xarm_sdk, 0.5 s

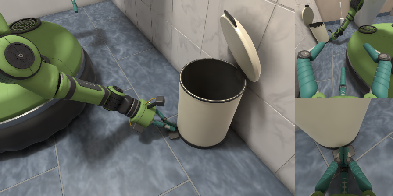R 453 -445 30, 68 -45 -58, -24 -88 41, 2. L 300 99 319, -12 -97 -22, -93 3 36, 102. Camera 247 -774 609, 24 63 -74, 90 -43 -7
right.set_servo_cartesian([453.0, -444.6, 29.9, 145.2, -44.7, 10.9])
right.set_gripper_position(15)
left.set_servo_cartesian([299.7, 99.0, 318.5, 122.2, -65.1, -36.6])
left.set_gripper_position(850)

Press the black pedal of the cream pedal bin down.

right.set_servo_cartesian([446.1, -442.3, 65.1, 145.4, -44.6, 10.7])
right.set_gripper_position(2)
left.set_servo_cartesian([299.7, 99.0, 318.8, 122.3, -65.1, -36.6])
